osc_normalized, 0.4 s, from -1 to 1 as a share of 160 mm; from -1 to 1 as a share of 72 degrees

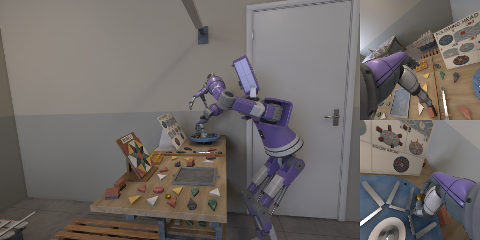R 393 -444 73, 1 1 -100, 48 -88 0, 10, tips 18 29 107, 18 64 108, 7 44 63, -10 43 56. L 478 -78 343, 0 0 -100, -100 0 0, 96, tips 15 12 123, 21 -106 124, 4 -106 125, -13 -107 122. Base. Camera 821 1398 480, -13 -98 -15, -99 14 -5

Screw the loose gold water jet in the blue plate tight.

[-0.006, 0.006, 0.000, -0.005, -0.006, -0.319, 1.00, 0.000, 0.000, 0.000, 0.000, 0.000, 0.000, 0.000, 0.000, 0.000, 0.000, 0.000, 0.000, 0.000, 0.000, 0.000, 0.000, 0.000, 0.000, -1.00, 0.000, 0.000, 0.000, 0.000, 0.000, 0.000, 0.000, 0.000, 0.000, 0.000, 0.000, 0.000, 0.000, 0.000, 0.000]
